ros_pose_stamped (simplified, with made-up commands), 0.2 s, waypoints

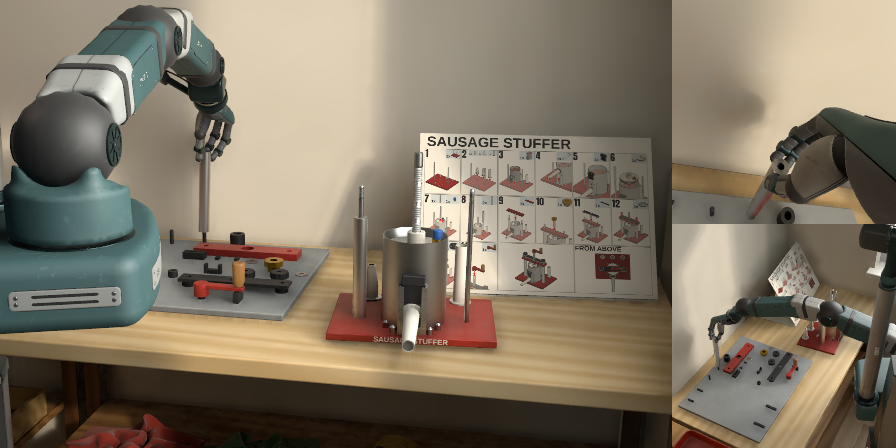R 258 798 1053, -28 25 -93, 68 74 0, 14, tips 15 33 124, 23 60 125, 6 63 126. Base. Camera 149 -1077 1391, 19 95 -25, 98 -19 1
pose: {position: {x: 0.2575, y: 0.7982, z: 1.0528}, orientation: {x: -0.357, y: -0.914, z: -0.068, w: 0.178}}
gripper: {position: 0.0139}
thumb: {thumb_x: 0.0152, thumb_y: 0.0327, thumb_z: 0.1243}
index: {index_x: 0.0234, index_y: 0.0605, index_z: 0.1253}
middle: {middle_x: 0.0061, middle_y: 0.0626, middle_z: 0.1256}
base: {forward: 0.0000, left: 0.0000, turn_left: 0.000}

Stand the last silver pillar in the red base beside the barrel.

pose: {position: {x: 0.3420, y: 0.7444, z: 1.1200}, orientation: {x: -0.410, y: -0.892, z: -0.081, w: 0.174}}
gripper: {position: 0.0006}
thumb: {thumb_x: 0.0162, thumb_y: 0.0462, thumb_z: 0.1197}
index: {index_x: 0.0225, index_y: 0.0550, index_z: 0.1234}
middle: {middle_x: 0.0062, middle_y: 0.0541, middle_z: 0.1221}
base: {forward: 0.0001, left: 0.0000, turn_left: 0.001}
